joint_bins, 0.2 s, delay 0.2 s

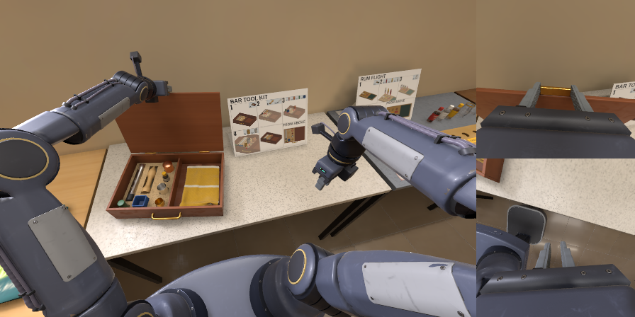R joints 32 -16 16 119 -16 70 -32, 273 -330 302, 0 0 -100, 34 -94 0, 19. L joints -6 42 13 65 -51 23 26, 760 110 389, 84 -18 -50, -21 -98 0, 60. Torso joints 576. Base. Head -14 50. Camera 47 -18 766, 62 -15 -77, -24 -97 0

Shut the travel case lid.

128 128 128 128 128 128 128 43 131 116 133 140 135 139 124 120 128 128 128 128 128 128
